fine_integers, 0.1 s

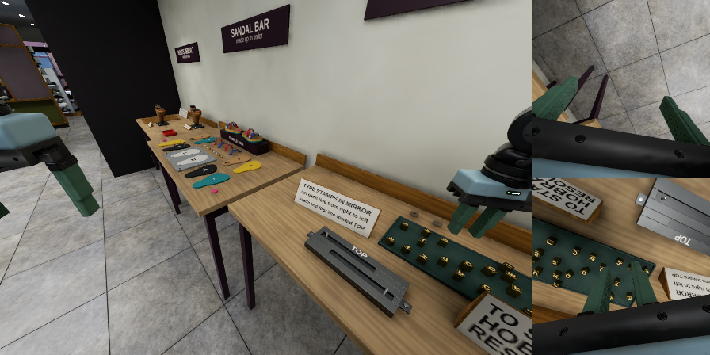R 425 -437 198, 0 0 -100, 35 94 0, 27. L 418 285 313, -1 0 -100, 0 100 0, 110. Base. Head -5 31. Camera 203 -8 475, 86 -8 -51, -9 -100 0
42506,-43742,19820,5511,30918,9,2666,41775,28477,31292,7,-31357,15,11000,0,0,0,-877,5386

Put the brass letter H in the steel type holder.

44601,-48343,15319,6568,30622,20,2666,41871,28465,31292,20,-31386,-31,11000,-1,-6,-2,-864,5386
